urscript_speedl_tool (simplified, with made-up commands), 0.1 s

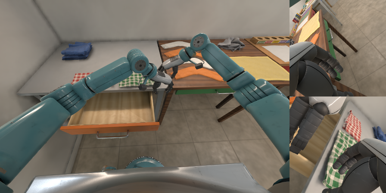R 125 395 421, -4 100 1, -100 -4 8, 42, tips 15 18 124, 21 75 125, 4 75 125. L 90 397 318, 6 100 3, -98 6 -19, 42, tips 15 -19 124, 22 -75 125, 4 -75 125. Base. Head -3 54. Camera 1294, 0 81 58, 100 0 0

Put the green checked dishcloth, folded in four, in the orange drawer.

right: speedl(in_tool([-0.016, 0.015, 0.002, 0.14, 0.04, -0.36]), a=5)
right: rq_move(144)
right: set_thumb([0.000, 0.000, 0.000])
right: set_index([0.000, 0.000, 0.000])
right: set_middle([0.000, 0.000, 0.000])
left: speedl(in_tool([0.008, -0.078, 0.001, -0.15, 0.07, 0.33]), a=5)
left: rq_move(145)
left: set_thumb([0.000, 0.000, 0.000])
left: set_index([0.000, 0.000, 0.000])
left: set_middle([0.000, 0.000, 0.000])
set_base([0.000, 0.000, 0.00])
set_head([0.00, 0.00])
